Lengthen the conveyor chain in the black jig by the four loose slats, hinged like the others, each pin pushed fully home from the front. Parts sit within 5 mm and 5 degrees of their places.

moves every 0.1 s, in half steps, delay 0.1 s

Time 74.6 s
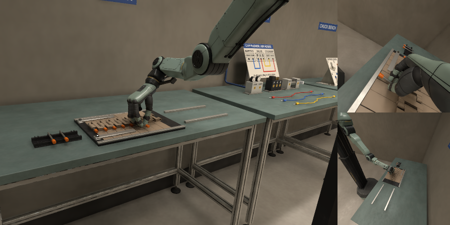C517 R477592501509599487418500443005t520544649i531568650m508567650r487550568e533518456

Rt500497500i500503500m500503500
Rt500494500i500507500m500507500r500499503
Rr500499506
Rr500498509
Ri500502500m500502500r500499507
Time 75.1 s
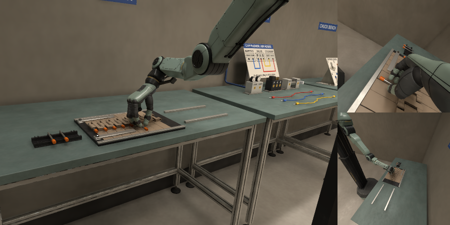C517 R477591501509599487418500443017t520538648i531574650m509574650r487549572e533518456

Rr500500505
R502496499r500500503
R503482496
R508472489503500496500
R525478474505498493500
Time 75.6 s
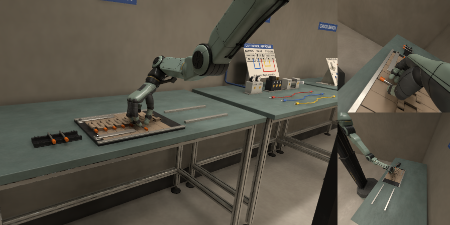C517 R477589501509599488418500443019t520537648i531575650m509575650r487548579e534520453

R540490458508498489500
R548498448509498487500
R554502442511496486500
R548510452509496487500
R530522470505498491500
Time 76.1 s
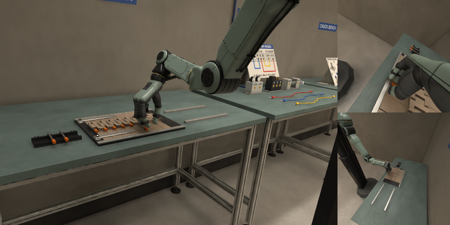C517 R489587489519598497420514442019t520537648i531575650m509575650r487548579e542533436

R511522490
R498512505
R490502516
R486500520
R481500529
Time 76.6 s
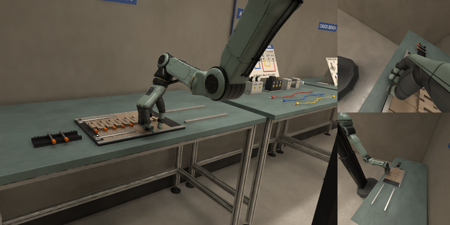C517 R491590488522598499421517442019t520537648i531575650m509575650r487548579e542533436

R472500543
R466502550
R464500553
R470498544
R482498527
